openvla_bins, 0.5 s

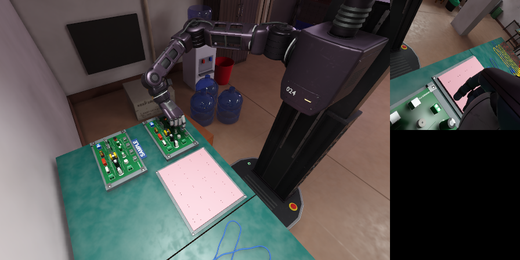R -75 -23 774, -1 68 73, 78 47 -42, 34, tips 13 7 104, 12 71 105, 6 37 61, -8 34 54, -18 32 48. Base. Camera 640, 1 -69 -73

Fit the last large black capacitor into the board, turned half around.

173 108 143 125 164 165 112 128 128 128 128 128 128 128 128 129 128 128 129 128 128 129 128 128 128
